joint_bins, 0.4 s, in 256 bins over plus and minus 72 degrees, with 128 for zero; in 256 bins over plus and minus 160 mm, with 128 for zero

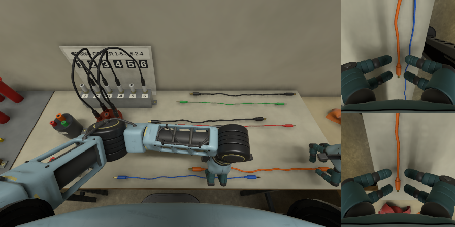R joints -47 44 49 119 60 -98 -8, 249 -513 37, -1 0 -100, 100 1 -1, 21, tips 19 -19 109, 19 19 109, -19 19 109, -19 -19 109. L joints 51 -10 -86 96 52 -103 100, 249 -145 37, 0 0 -100, -100 0 0, 22, tips 19 19 110, 19 -19 109, -19 -19 109, -19 19 109. Torso joints 734. Base. Head 0 57. Camera 126 -8 571, 54 1 -84, 0 -100 -1

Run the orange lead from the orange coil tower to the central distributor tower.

129 129 127 126 128 129 128 49 128 128 128 128 128 128 128 128 128 128 128 128 128 127 128 125 128 129 127 50 128 128 128 128 128 128 128 128 128 128 128 128 128 127 129 128 128 128
